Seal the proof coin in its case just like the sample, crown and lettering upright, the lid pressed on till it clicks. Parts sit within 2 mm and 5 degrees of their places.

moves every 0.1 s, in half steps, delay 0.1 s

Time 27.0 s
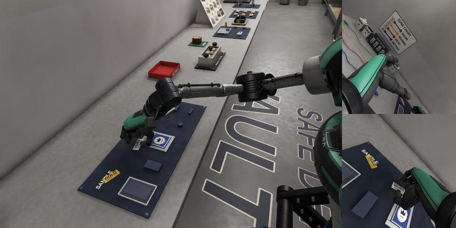C537 R475626384500600500405500530006t518531607i518561609m506545565r490541558l479541552e571600420 L482560253464502593593497536096t515512623i521394624m504394625r487393622l472396602e569627240

R526510544500516498500
R516514529500510498500
R507514514
hold
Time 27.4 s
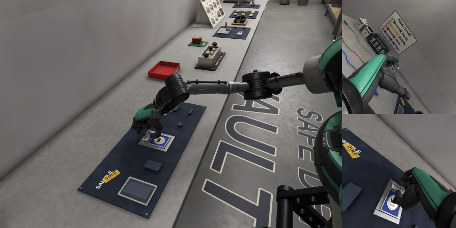C537 R480629393501600500408501540006t518531607i518561608m506545565r490542558l479541552e575602423 L482560253464502593593497536096t515512623i521394624m504394625r487393622l472396602e569627240

R500500500500500500500
hold
hold
R502502500501502504500
R502506499502502507500
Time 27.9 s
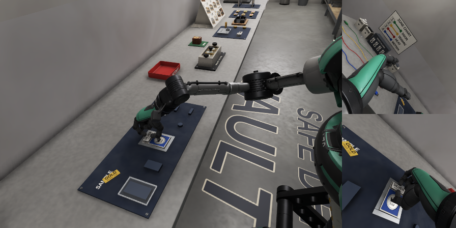C537 R480629393501600500408501540006t518531607i518561608m506545565r490542558l479541552e576602423 L482560253464502593593497536096t515512623i521394624m504394625r487393622l472396602e569627240

R500506498501502504500
hold
hold
hold
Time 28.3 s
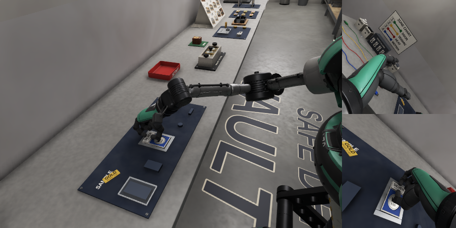C537 R480630393498600501409498542006t518531607i518561608m506545565r490542558l479541552e576603423 L482560253464502593593497536096t515512623i521394624m504394625r487393622l472396602e569627240

R502498500t500501500i500497499
Rt500500499i500499500
Rt500499500i500501500
Rt500498500i500502500
Rt500497501i500503500
